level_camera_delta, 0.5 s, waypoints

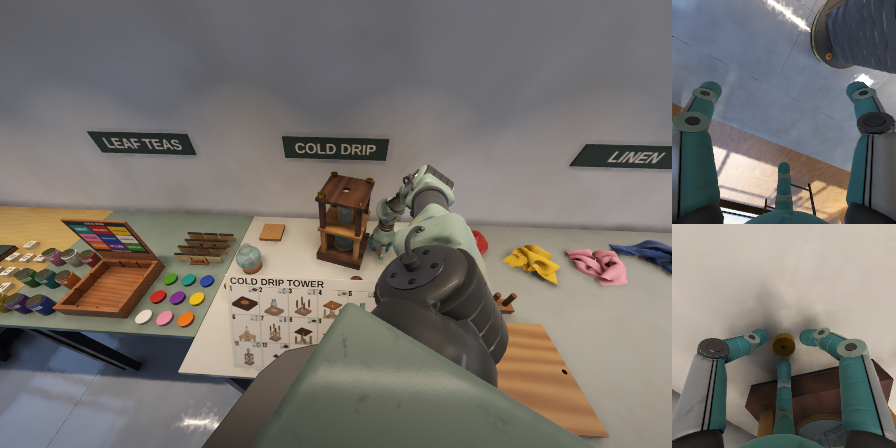R 195 755 626, 0 100 0, -91 0 -41, 42, tips 0 -29 147, 25 15 146, -25 15 146. L -355 325 -495, 0 100 0, 55 0 84, 142, tips 0 82 147, 71 -41 147, -71 -41 147. Base. Head -57 43. Camera 775, 0 69 73, 100 0 0

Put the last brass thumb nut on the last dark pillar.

R500504500499501500492t500506499i497498500m503498500 L501500499500500500500 B500500500
